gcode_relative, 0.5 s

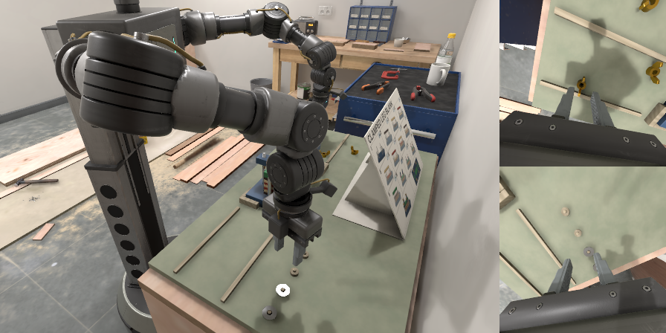R 513 -428 126, 0 1 -100, 75 -66 -1, 41. L 620 304 79, 1 0 -100, -30 -96 -1, 32. Base. Camera 498 -843 600, -12 83 -54, 99 13 -2

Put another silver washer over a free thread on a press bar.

T1 G91 G1 X-3.6 Y-19.3 Z-40.9 A-0.2 B-0.1 C1.0 S41.4
